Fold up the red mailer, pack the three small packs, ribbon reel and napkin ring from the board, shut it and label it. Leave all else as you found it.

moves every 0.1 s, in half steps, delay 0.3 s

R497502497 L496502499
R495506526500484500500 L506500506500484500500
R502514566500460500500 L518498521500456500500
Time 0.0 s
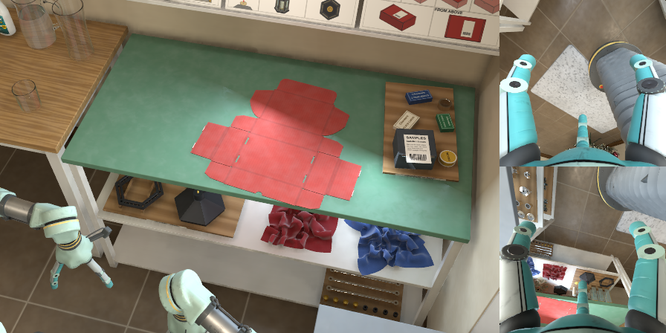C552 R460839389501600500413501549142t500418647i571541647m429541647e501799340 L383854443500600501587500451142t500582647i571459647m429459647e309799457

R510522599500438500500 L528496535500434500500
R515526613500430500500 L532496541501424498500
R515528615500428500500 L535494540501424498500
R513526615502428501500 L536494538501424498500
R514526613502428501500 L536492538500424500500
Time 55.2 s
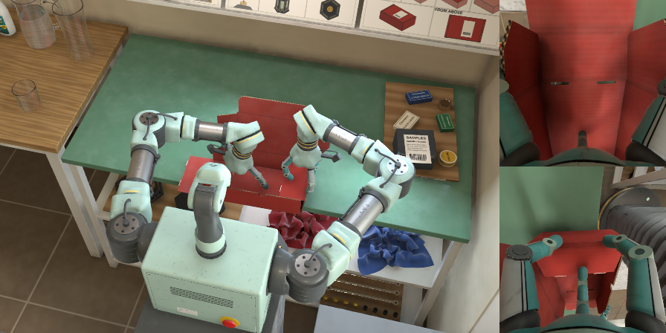C552 R534866525498600492431493428067t500457647i536521648m465520646e586808482 L479881538476597509474484595142t500609627i599443626m403444627e423816531

R508518496t500497500i510498501m492505501 Li496503504
R510518497509496499500t500497500i511499501m492505500 Li496502503m501502501
R510518495513496500500t500495500i513499501m492505500 Li496502503
R511522493517498506500t500493500i516501501m491505500 Li497502502
R512528489521498514500t500494500i517501501m492504500 Lm500499500
R513538488524500523500i519504501m492505500 L499506497497500501500m500499499
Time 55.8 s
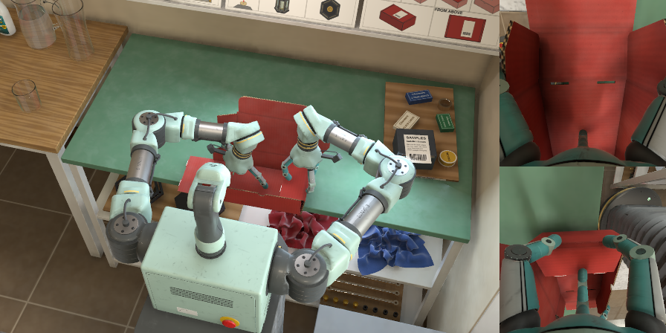C552 R535866525499600494431494428075t500454647i537522647m459524647e588809481 L479881538476597509474484595142t500609627i595445629m405446629e423816531

R511548487524500528500t500501500i516504501m496503500 L499508496i502499499
R502550488521500524500t500502500i508506501m499501500 L501510496497502503500i503499498m500499499
R494530492516500514500t500511499i479494498m515493500 L499512496497502503500i502498498
R489520494507498498500t500523496i459483492m534482495 L498516493i500499499m499498498
R491516497501498490500t500535490i448475480m548475485 L496518492
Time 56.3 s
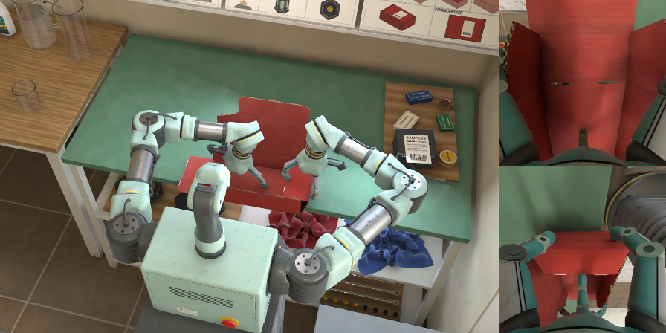C552 R536871524484598508431494428098t500448647i555524647m449528646e597819470 L479882538476597509474485595142t500609627i594446630m405446630e423816531

R495512496498498489500t500531491i462481483 L496518492496502505500m498497498
R497506497t500525493i474493491m540480487 Li501498498m498497497
Rt500512497i493508502m529483492 Lt500500501i502497498
Rt500503500i503516506m520486496 L498516493i502497497m499497498
Rt500499501i506519506m514488498 Li502497498
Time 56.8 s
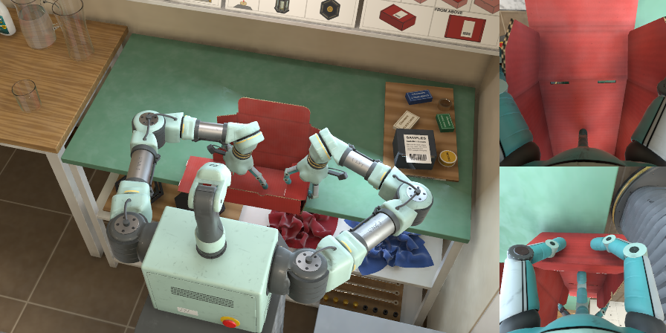C552 R535874524483598513431498428053t500467644i521503639m457524646e597821470 L479882538476597509474485595142t500609627i594447630m405446629e423817532

Rt500496502i507517505m510491499
Rt500495501i505512502m508494499 Lt500498501
Rt500495501i503507501m508496500
Rt500496500m507498499 Li497502503
Ri501503500m507498500 Lt500498501i496502504m500498499
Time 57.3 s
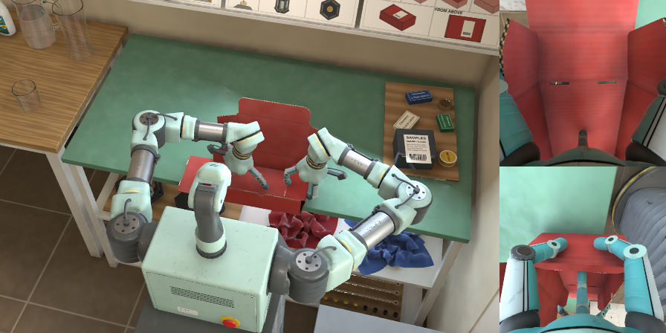C552 R535874523484598512431498428064t500464646i530515646m456523646e597820470 L479882538476597509474485595142t500610626i599442625m404445628e423817531

Rt500498500m506499500 Li495503504
Ri501503500 Li496502503
Rt500498501m505500500
Lm501498499
Ri500502500
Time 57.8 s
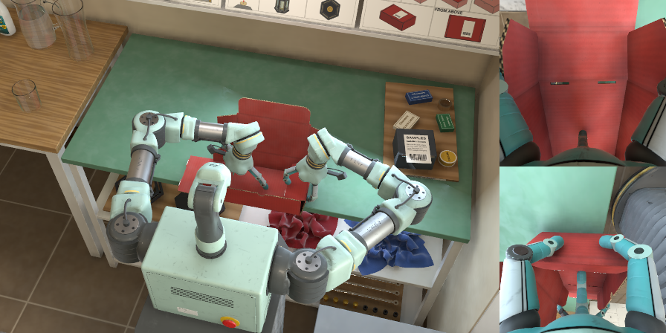C552 R535874523484598512431498428070t500459646i534517646m456523646e597820470 L479882538476597509474485595142t500608627i595445629m404445628e423817531

Ri500501500m504500500 Lt500500501i501499499
hold
R498502499499498497500i500501500m503500500 Li501498498
R492496504495496496500i500501500m501500500 L496516494494502506500
R487494506491496495500t500503500i496500500m504500501 L496514492i501498498m499497498
